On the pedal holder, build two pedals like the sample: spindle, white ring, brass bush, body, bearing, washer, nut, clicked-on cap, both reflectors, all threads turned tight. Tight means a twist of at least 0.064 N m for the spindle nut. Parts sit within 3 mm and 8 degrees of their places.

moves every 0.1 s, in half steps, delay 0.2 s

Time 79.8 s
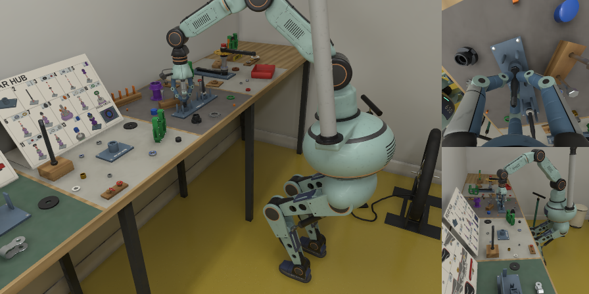C530 R455640597500600498479502598006t500488646i509505646m491505646e532542582

Rt500497500i503502500m497502500
Rt500496500i504502500m496502500
R500502500i503502500
Ri503502500m496502500
Rt500499500i503502500m497502500
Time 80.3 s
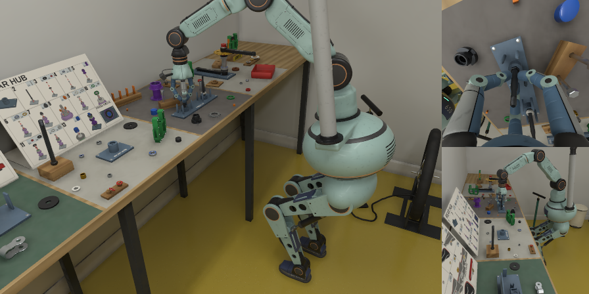C530 R455640597500600498479502598015t500483646i513507646m487507646e532542582

R500496500t500499500
R500472500i502501501
R502442501
R509416500t500499500
R522406501
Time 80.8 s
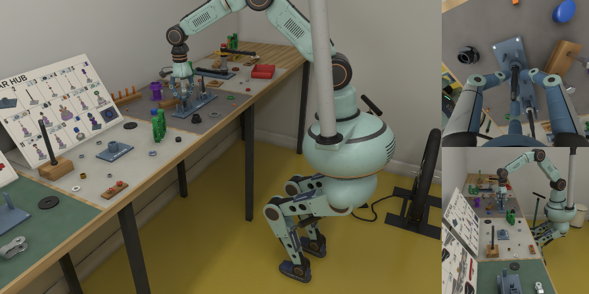C530 R455634597500600498479502598021t500482646i516509646m484509646e534540582

R560420504
R601440510502500496500t500494501i505503500m494504501
R620458516504498486500t500482501i516509500m484510501
R626470523507496479500t500471500i525515500m474515500
R623484530507496475500t500472500i525515500m475514500
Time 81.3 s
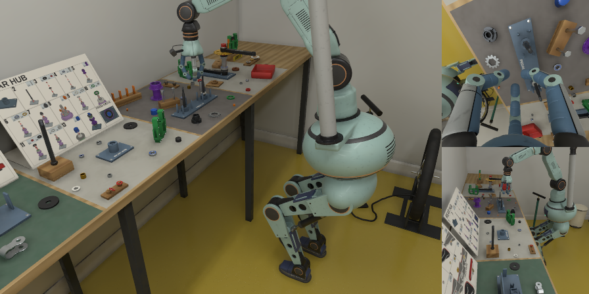C530 R474615599503600499479501598033t500475647i521512647m479512647e552526580

R625494536507498475500
R624504542507498475500
R622512546509498476500
R621518547509498476500
R616522549508496477500
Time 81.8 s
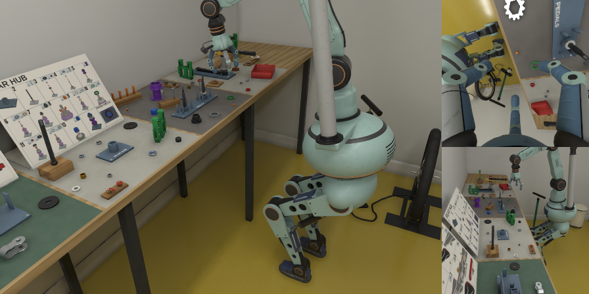C530 R508614608523597506476499597089t500447647i545526647m454526647e568518578

R617524552507496475500
R617526552509498476500
R615528551508498477500
R617530552508496477500
R617532552509496476500
